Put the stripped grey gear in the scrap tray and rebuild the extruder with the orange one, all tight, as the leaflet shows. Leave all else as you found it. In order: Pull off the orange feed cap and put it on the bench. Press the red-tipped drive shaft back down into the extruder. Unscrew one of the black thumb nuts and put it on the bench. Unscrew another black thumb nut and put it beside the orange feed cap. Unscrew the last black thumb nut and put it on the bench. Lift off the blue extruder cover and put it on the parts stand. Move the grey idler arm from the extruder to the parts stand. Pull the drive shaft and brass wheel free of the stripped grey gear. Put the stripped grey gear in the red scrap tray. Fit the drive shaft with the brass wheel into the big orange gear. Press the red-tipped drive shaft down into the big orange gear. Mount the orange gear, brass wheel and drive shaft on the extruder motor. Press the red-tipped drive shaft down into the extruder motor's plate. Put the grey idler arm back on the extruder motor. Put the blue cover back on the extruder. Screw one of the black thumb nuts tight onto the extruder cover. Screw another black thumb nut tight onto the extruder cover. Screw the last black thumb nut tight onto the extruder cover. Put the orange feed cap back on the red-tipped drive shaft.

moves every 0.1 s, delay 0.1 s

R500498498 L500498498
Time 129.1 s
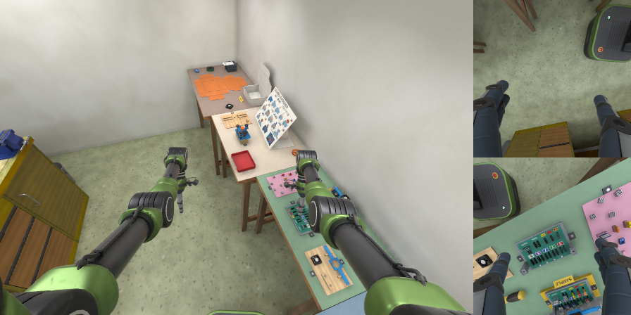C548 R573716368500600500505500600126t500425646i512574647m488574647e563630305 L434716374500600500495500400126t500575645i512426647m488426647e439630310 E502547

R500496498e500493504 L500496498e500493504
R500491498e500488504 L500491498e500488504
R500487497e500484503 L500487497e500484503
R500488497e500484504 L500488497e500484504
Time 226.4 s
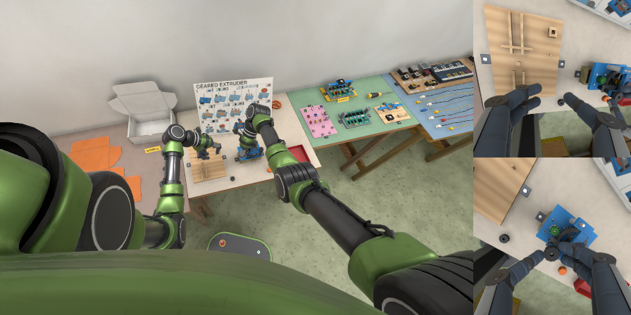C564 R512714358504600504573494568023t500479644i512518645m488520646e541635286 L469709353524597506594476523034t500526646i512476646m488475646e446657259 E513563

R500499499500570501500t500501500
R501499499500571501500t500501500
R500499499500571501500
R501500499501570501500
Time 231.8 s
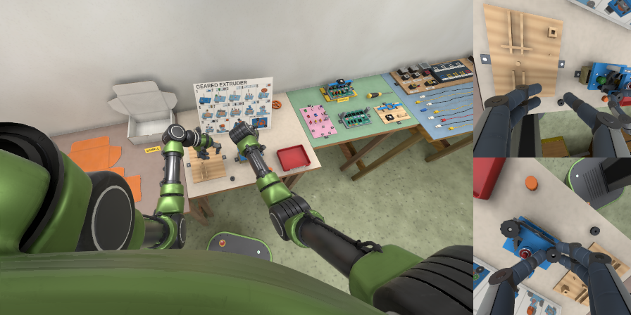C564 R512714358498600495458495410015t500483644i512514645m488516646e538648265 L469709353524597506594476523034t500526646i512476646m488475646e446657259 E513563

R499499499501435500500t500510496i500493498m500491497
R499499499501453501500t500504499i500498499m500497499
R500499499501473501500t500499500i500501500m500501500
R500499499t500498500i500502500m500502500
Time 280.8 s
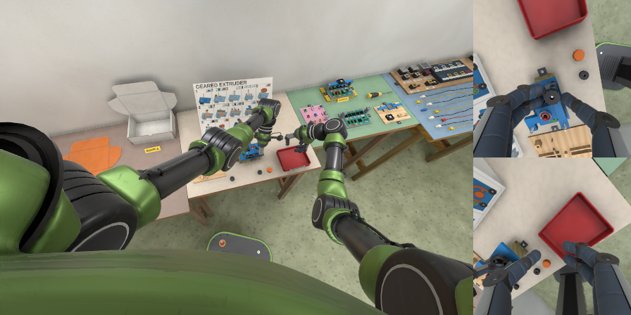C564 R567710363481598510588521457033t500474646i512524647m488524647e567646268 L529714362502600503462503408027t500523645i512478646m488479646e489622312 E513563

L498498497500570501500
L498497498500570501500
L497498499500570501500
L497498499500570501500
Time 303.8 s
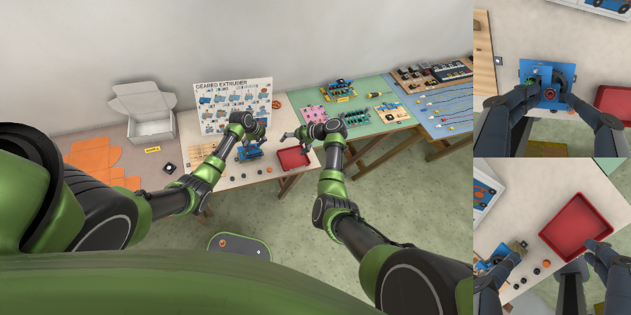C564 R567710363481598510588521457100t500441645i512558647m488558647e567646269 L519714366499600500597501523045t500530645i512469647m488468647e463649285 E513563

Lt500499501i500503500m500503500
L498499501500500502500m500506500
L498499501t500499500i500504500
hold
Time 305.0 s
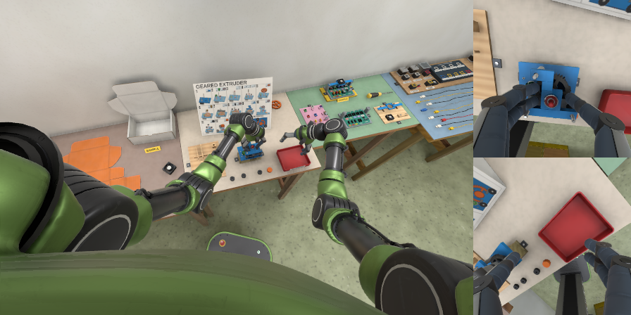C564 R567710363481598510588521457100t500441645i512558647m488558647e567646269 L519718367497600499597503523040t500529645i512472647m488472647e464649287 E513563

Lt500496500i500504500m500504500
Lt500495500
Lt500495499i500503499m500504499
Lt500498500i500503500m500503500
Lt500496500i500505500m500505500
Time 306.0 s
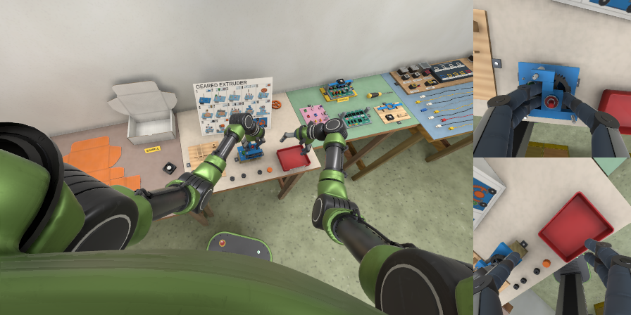C564 R567710363481598510588521457100t500441645i512558647m488558647e567646269 L519718367497600500597503523028t500523646i512478647m488478647e464649287 E513563

L500499499
Lt500486495i500512496m500512496
hold
hold
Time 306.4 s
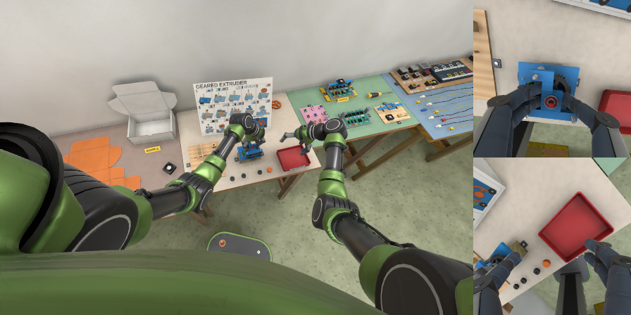C564 R567710363481598510588521457100t500441645i512558647m488558647e567646269 L519718367497600499597503523026t500521644i512479646m488479646e464649287 E513563

hold
L499497499
L499495499
L499493499
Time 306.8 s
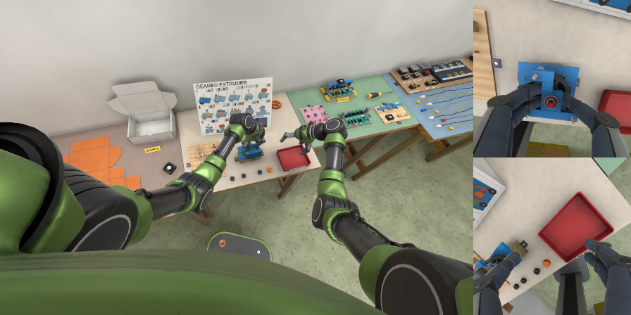C564 R567710363481598510588521457100t500441645i512558647m488558647e567646269 L519718367497600499597503523026t500521644i512479646m488479646e464649287 E513563

L500493499
L500493499
hold
hold
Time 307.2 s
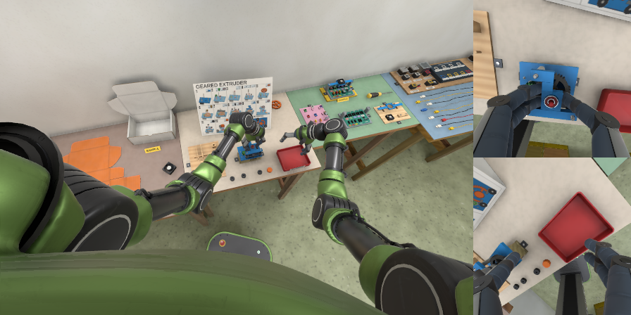C564 R567710363481598510588521457100t500441645i512558647m488558647e567646268 L519716367497600499597503523026t500521644i512479646m488479646e464649286 E513563

L500496499
hold
hold
L499498499
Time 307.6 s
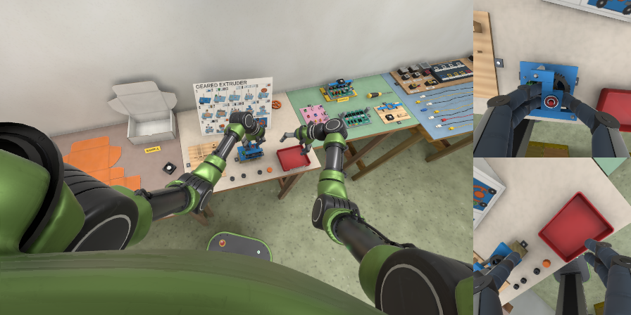C564 R567710363481598510588521457100t500441645i512558647m488558647e567646268 L519716367497600500597503523026t500521644i512479646m488479646e464649286 E513563

hold
hold
hold
R489495498 L499494499
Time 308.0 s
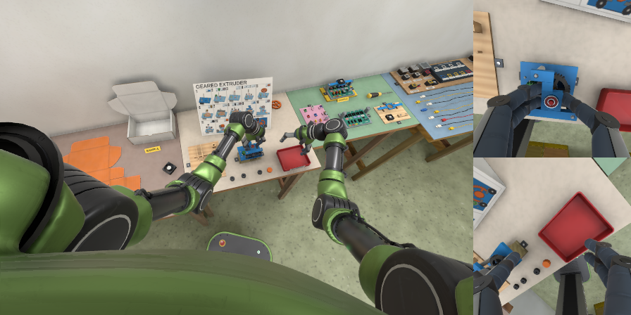C564 R567710363481598510588521457100t500441645i512558647m488558647e567646268 L519716367497600500597503523026t500521644i512479646m488479646e464649286 E513563

R479492497500499499500 L500489499
R467492497500493497500 L500482499
R460494496501487494500 L497478499
R456496496501482493500 L485476500
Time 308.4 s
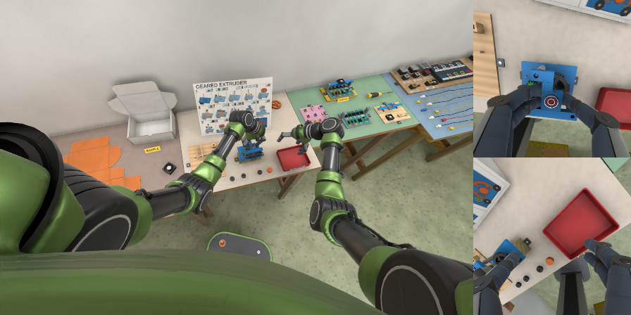C564 R561709363482598509589520460100t500441645i512558647m488558647e563647267 L519712367497600500597503523026t500521644i512479646m488479646e464649286 E513563

R455498496501480493500 L470479501499500500500
R455499497500480493500 L452487503
R455499497499479493500 L440495505
R455499497499479493500 L433502505499500501500
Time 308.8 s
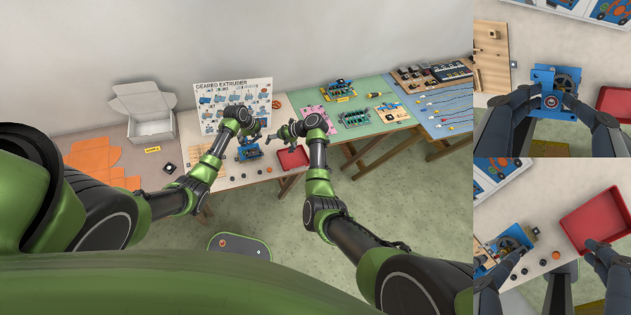C564 R548708362488599507597513478100t500441645i512558647m488558647e560647269 L511706368497600499597503523026t500521644i512479646m488479646e461650285 E513563

R455499496499479493500 L430504505
R455499496499479493500 L430503505499500501500
R456499496498480493500 L430504505
R459499496498481494500 L431505505499500501500
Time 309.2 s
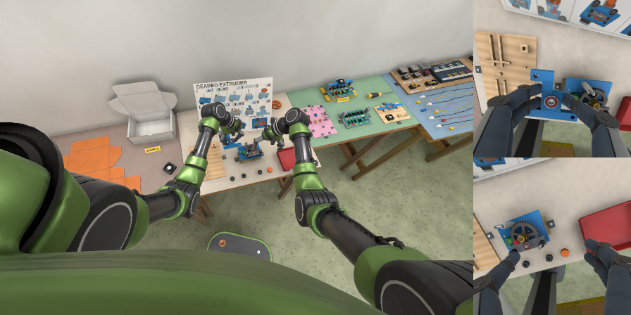C564 R534708361495600504600504502100t500441645i512558647m488558647e554645273 L489707370497600498597504523026t500521644i512479646m488479646e454652282 E513563

R464499497498483495500 L433508505
R475499497499488497500 L435514505
L439519504
L446528503499500500500
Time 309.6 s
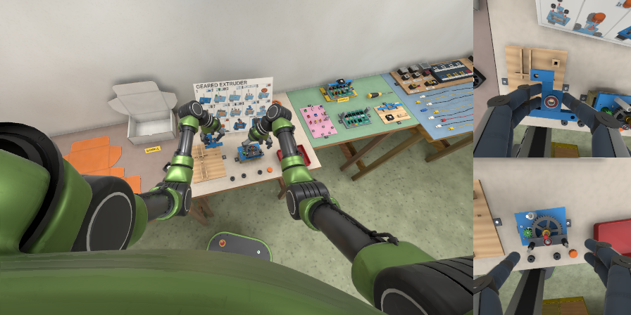C564 R522708361502600501598498522100t500441645i512558647m488558647e548641278 L467710372496600497597504523026t500521644i512479646m488479646e448652283 E513563

L454536503
L468544502499500501500
L480548500
L491543500
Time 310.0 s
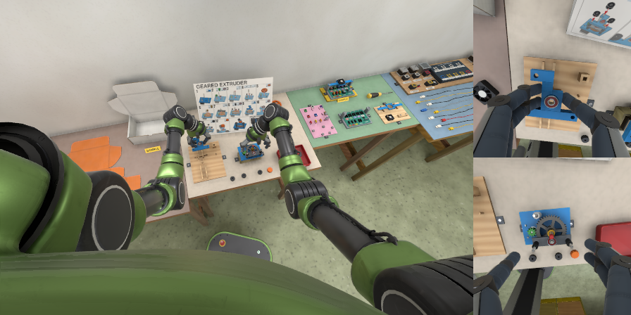C564 R520708361502600501597498524100t500441645i512558647m488558647e548641279 L450721374497600496597504523026t500521644i512479646m488479646e443650287 E513563

L496535499
L500524499
L501517498t500490497i500510497m500510497
L501509498t500497499i500503499m500503499
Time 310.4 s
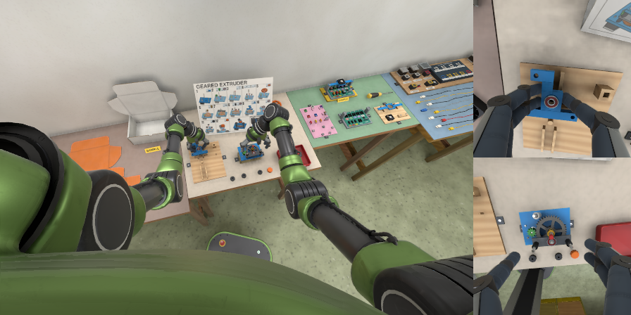C564 R521708361502600501597498523100t500441645i512558647m488558647e548641278 L448735374496600496597505523026t500521644i512479646m488479646e442648291 E513563

Lt500501500i500499500m500499500
Lt500502500i500498500m500498500
Lt500503500i500497500m500497500
Lt500504500i500496500m500496500
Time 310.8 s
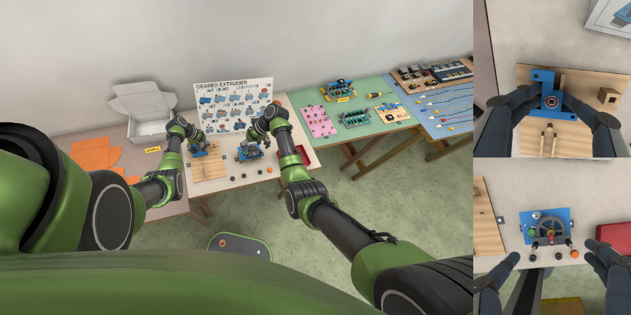C564 R520708361502600501597498523100t500441645i512558647m488558647e548641279 L448737374496600496597505523030t500524645i512477646m488477647e442648292 E513563

Lt500506500i500495500m500495500
Lt500504501
Lt500503501i500497500m500497500
hold
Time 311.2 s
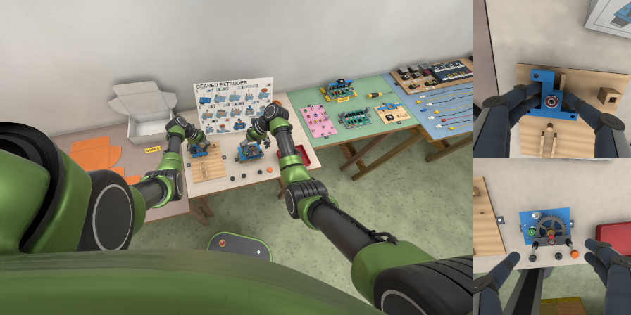C564 R520708361502600501597498523100t500441645i512558647m488558647e548641279 L448737374496600496597505523040t500529645i512472647m488472647e442648292 E513563

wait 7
L501499499
R502499499
L502498499
hold
hold
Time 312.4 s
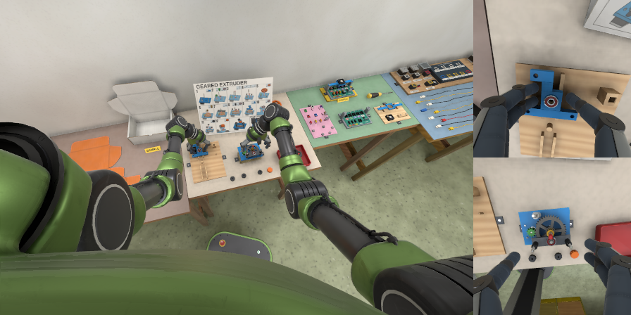C564 R521708361502600501597498523100t500441645i512558647m488558647e548641279 L448737374496600496597505523042t500530646i512471647m488471647e442648292 E513563

R501500498
hold
L500499499
R501505498 L500493499
R501517498 L500481499500499500500
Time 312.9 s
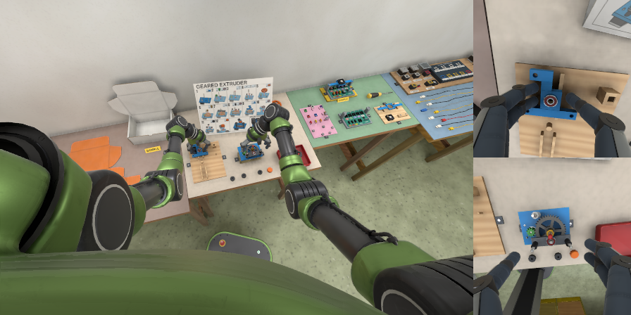C564 R521709361502600501597498523100t500441645i512558647m488558647e548641279 L448737374496600496597505523042t500530646i512471647m488471647e442648292 E513563

R500528498 L500470499502495499500
R500534498 L500462499504488497500
R500532498500501500500 L500459498505482496500
R500527498 L498457500506479495500
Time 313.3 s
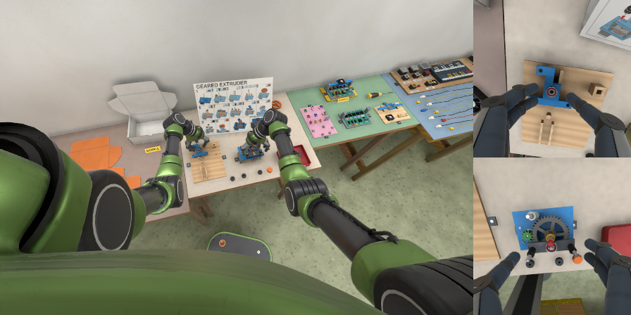C564 R521719360502600500597498523100t500441645i512558647m488558647e547639281 L448726374498600499594502533042t500530646i512471647m488471647e443651284 E513563

R500518498t500509500i500493499m500493499 L495458503506478494500
R501510498t500512500i500489499m500489499 L491460507506478494500
Ri500489500m500489500 L485468512505478493500
Rt500504500i500497500m500497500 L479478518505478493500
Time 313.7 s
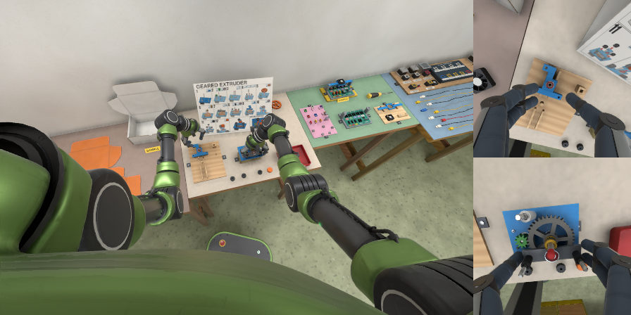C564 R521724360502600501597498523084t500449645i512550646m488550646e547638283 L445713377505600506583493556042t500530646i512471647m488471647e442653278 E513563

Rt500507501i500496501m500496501 L475488522505479493500
Rt500511500i500493500m500493500 L473494524504480493500
L478498519503484495500
Rt500512499i500491500m500491500 L486498512502490497500
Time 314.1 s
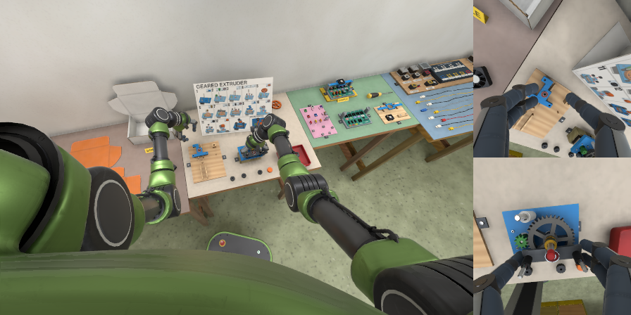C564 R521724360502600501597498523082t500450645i512550647m488549646e547638283 L438710384510599511569485571042t500530646i512471647m488471647e441653280 E513563

Rt500511500 L495499504
hold
R501498499
R501496499
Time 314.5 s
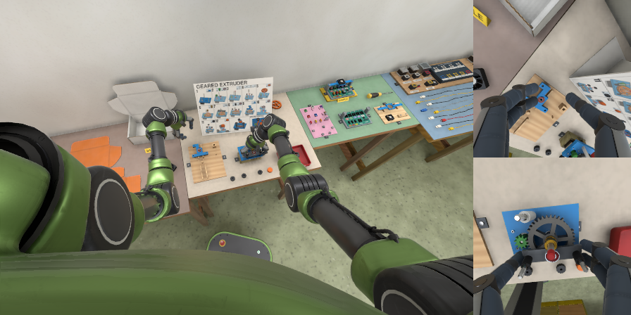C564 R521724360502600501597498522082t500451645i512550647m488549646e547638283 L436710386511598513564482575042t500530646i512471647m488471647e439652281 E513563

R501494499
R501492499
R501493498
hold
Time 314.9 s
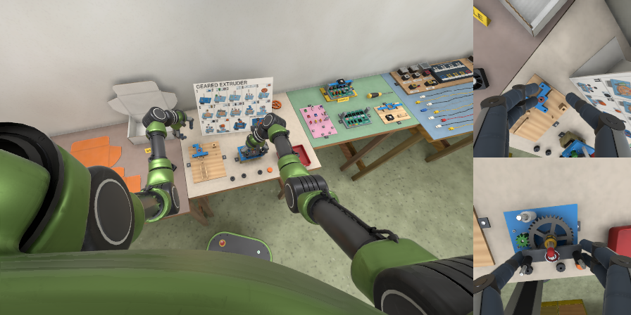C564 R521722360502600501597498522082t500450645i512550647m488549646e547639282 L436710386511598513564482575042t500530646i512471647m488471647e439652281 E513563

hold
hold
hold
hold
R500496499497500499500
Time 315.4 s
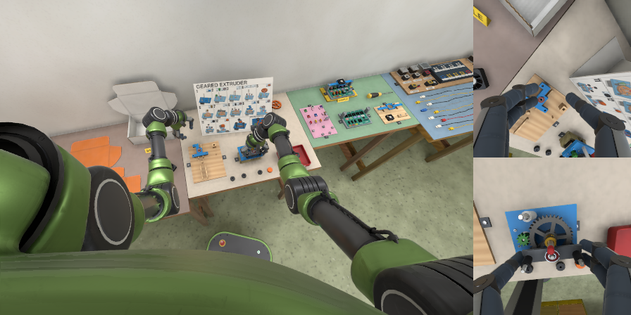C564 R521722360502600501597498523082t500450645i512550647m488549646e547639282 L436710386511598513564482575042t500530646i512471647m488471647e439652281 E513563

R500493500494500499500
R500490501492500499500
R501488500491500499500
R501486500
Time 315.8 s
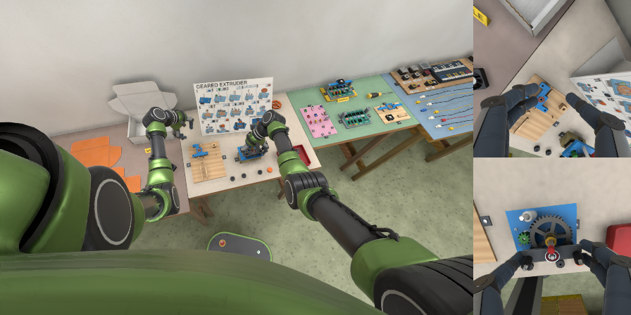C564 R521720360503600494597499523082t500451645i512550647m488549646e547635287 L436710386511598513564482575042t500530646i512471647m488471647e439652281 E513563

R501484499
R501482498
R500481497
R497478497
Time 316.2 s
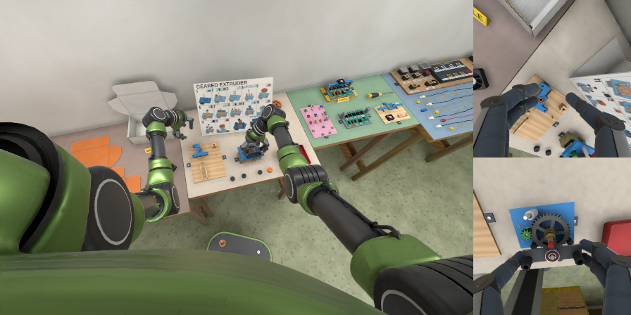C564 R521716360503599490597499523082t500451645i512550647m488549646e547634287 L436710386511598513564483575042t500530646i512471647m488471647e439652281 E513563

R491476495
R477479492
R462484488
R450491485
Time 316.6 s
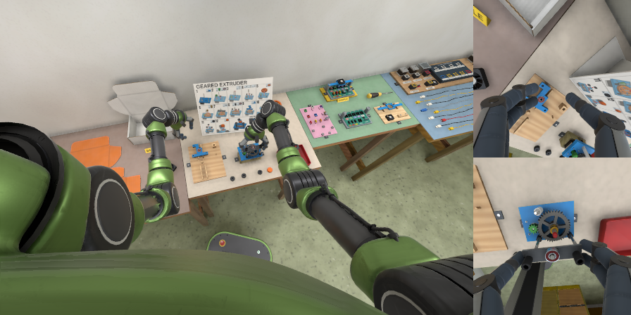C564 R516708359503599490597499523082t500451645i512550647m488549646e544637284 L436710386511598513564483575042t500530646i512471647m488471647e439652281 E513563

R444495483
R442498482
R441499482
R441500482
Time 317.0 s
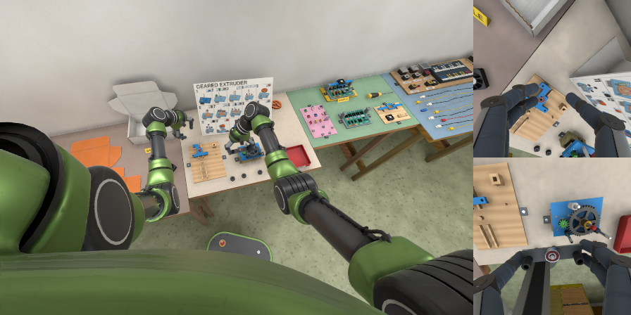C564 R498706354504599490597499523082t500451645i512550647m488549646e537637281 L436710386511598513564482575042t500530646i512471647m488471647e440652281 E513563

R441500482
R441500481
R441499482
R443499482500499500500
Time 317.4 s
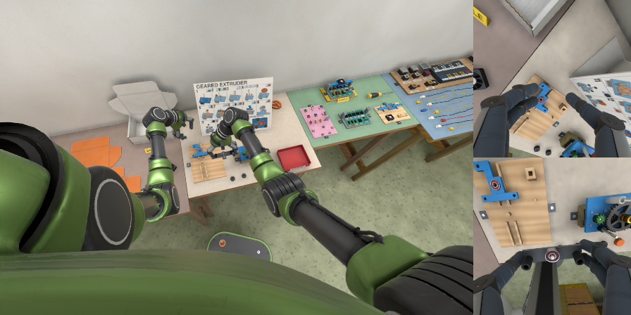C564 R481707350504599490597499523082t500451645i512550647m488549646e530636281 L436710386511598513564483575042t500530646i512471647m488471647e440652281 E513563

R445499483
R453499485
R462499487
R477499491
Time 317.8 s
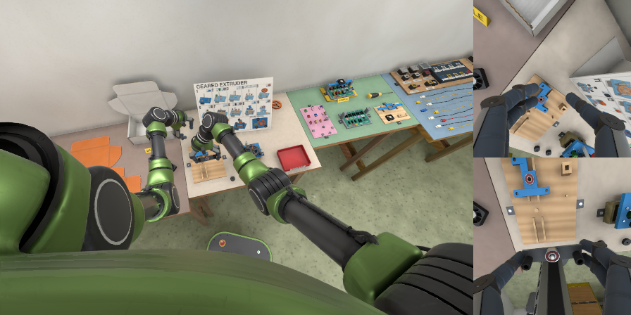C564 R461707344504599490597498524082t500451645i512550647m488549646e519630282 L436710386511598513564483575042t500530646i512471647m488471647e440652281 E513563

hold
hold
hold
hold
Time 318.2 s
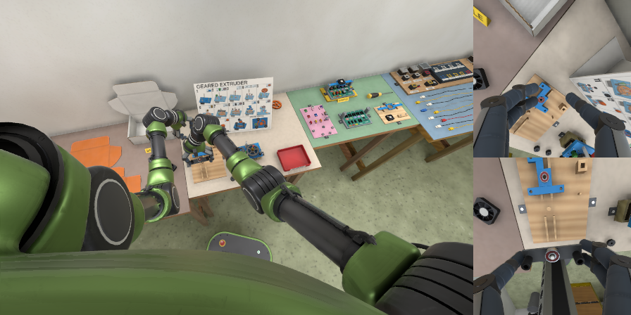C564 R456707343504599490597498524082t500451645i512550647m488549646e518629283 L436710386511598513564482575042t500530646i512471647m488471647e440652281 E513563

hold
R500500499
R500502499e499500502 L501498499
R501505499e499505502 Le500506502
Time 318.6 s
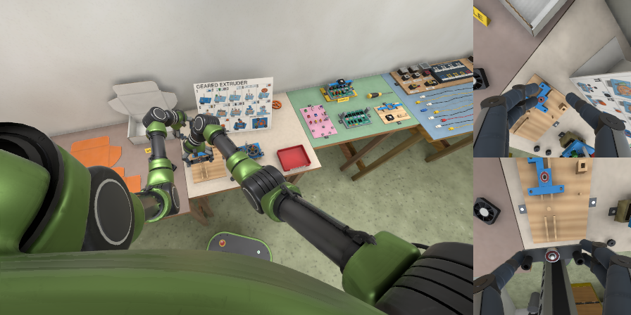C564 R456707343504599490597499523082t500451645i512550647m488549646e517629283 L436710386511598513564482575042t500530646i512471647m488471647e440652281 E513563

R501510498e500511501 L501498499e500511501
R502514498e500515501 Le500515501
R501518498e500518501 Le499519502
R501521499e500521502 Le499521502
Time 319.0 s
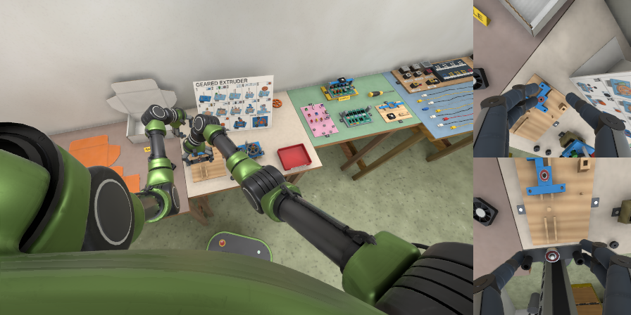C564 R456707343504599490597499524082t500451645i512550647m488549646e517628283 L436706386511598513564482575042t500530646i512471647m488471647e440652281 E513563

R501523499e499523502 Le499524503
R501524499e499524502 Le499525503
R501525499e500525501 Le499525504
R501525498e500525501 Le499525504
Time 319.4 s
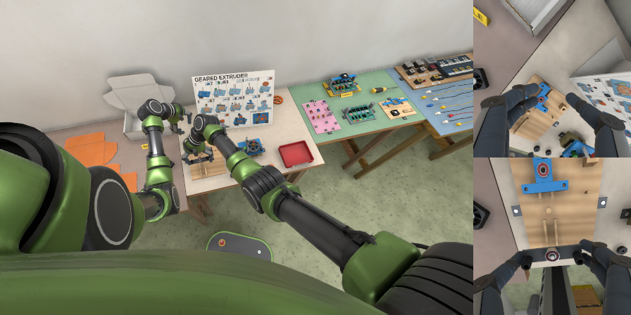C564 R456707343504599490597499524082t500451645i512550647m488549646e517629283 L436697386511598513564482575042t500530646i512471647m488471647e440652281 E513563

R501525498e500525501 Le499524505
R501523498e499523502 Le499522505
R500521499e499520502 Le499520505
R500517499e499517502 Le499517505
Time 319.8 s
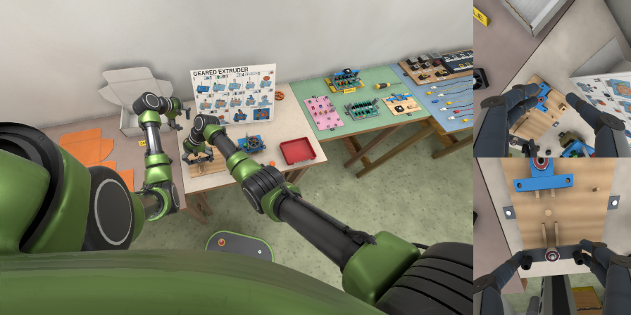C564 R456707343504599490597499524082t500451645i512550647m488549646e517628283 L436690386511598513564482575042t500530646i512471647m488471647e440651282 E513563

R501514499e499513502 L501499499
R501509498e500509501
R501505498
hold
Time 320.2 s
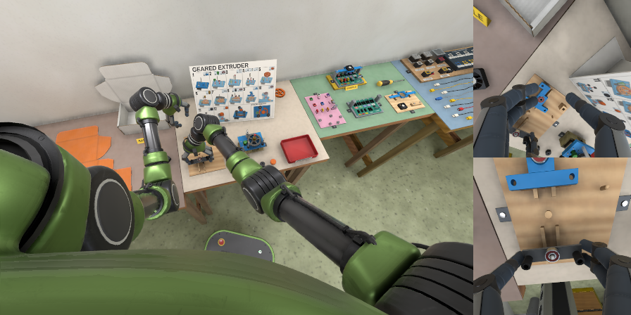C564 R456707343504599490597499524082t500451645i512550647m488549646e517628283 L436684386511598513564482575042t500530646i512471647m488471647e439651283 E513563

hold
hold
R501504498
R501508497500501501500
R501510496
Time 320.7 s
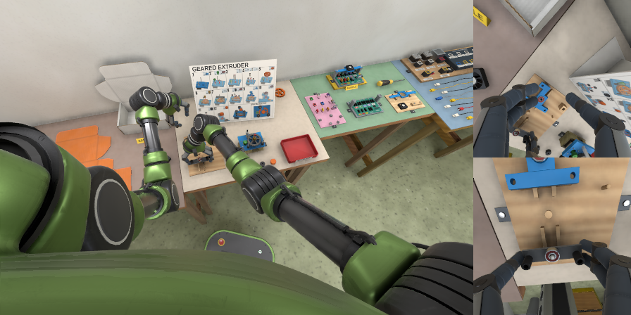C564 R456708343504599490597499523082t500451645i512550647m488549646e517629283 L436684386511598513564482575042t500530646i512471647m488471647e439652283 E513563

R501510497
R501508498
R501507498t500508500i500494500m500494500
R501504498t500503500i500498500m500498500
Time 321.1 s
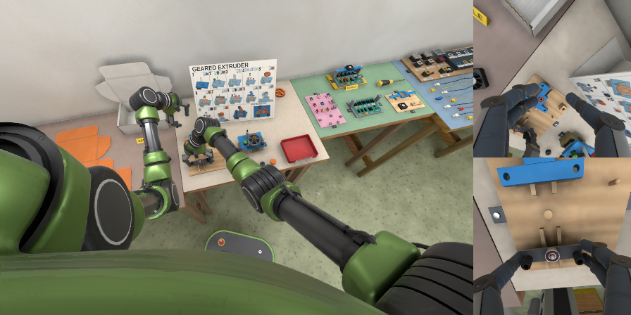C564 R456711342503599490597499523082t500451645i512550647m488549646e517628283 L436684386511598513564483575042t500530646i512471647m488471647e439652283 E513563

Rt500499500i500501500m500501500
Rt500498500i500502500m500502500
Rt500497500i500503500m500503500
Rt500496500i500505500m500504500
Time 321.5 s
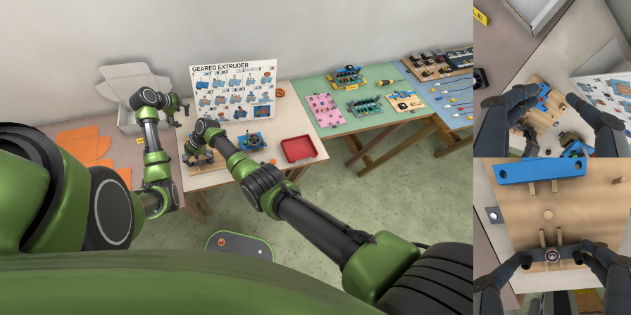C564 R456712342503599490597499523085t500449645i512551646m488551646e517628284 L436684386511598513564482575042t500530646i512471647m488471647e439652283 E513563

Rt500492500i500509500m500507500
Ri500509500
Rt500496500i500508500
Ri500502500
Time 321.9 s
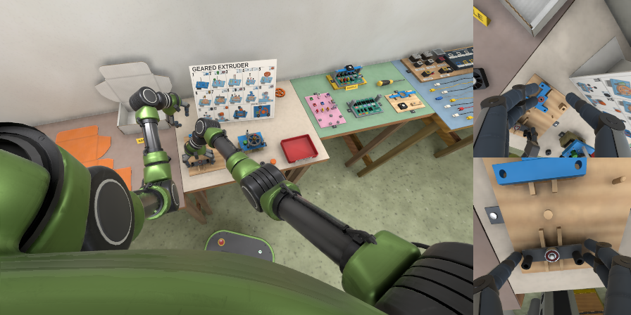C564 R456712342503599490597499523100t500441645i512560647m488557647e517628284 L436684386511598513564483575042t500530646i512471647m488471647e439652283 E513563

Ri500498500
hold
Ri500497500
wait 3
R501486499
R501471499500501500500
R501456499501507499500
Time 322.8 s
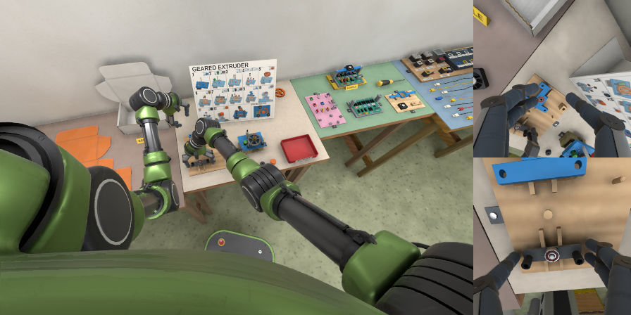C564 R456710342503599490597499523100t500441645i512558647m488558646e518629282 L436684386511598513564483575042t500530646i512471647m488471647e439652283 E513563

R502448498501514499500
R501444497502521498500
R503443498502524498500
R512449502502524498500
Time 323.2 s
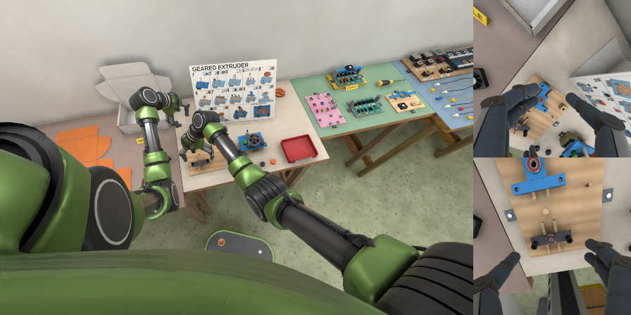C564 R456696342503600491599498510100t500441645i512558647m488558646e520634277 L436684386511598513564483575042t500530646i512471647m488471647e439652283 E513563

R525457507502524499500t500505500i500496500m500495500 L502498498
R538472512502524499500t500507500i500495500 L508491496500501500500
R548485516502525499500t500505501i500497501m500496501 L519484492500503499500t500496500i500504500m500504500
R553494517502525498500t500503500i500497500m500497500 L535484486502508495500t500488500i500512500m500512500
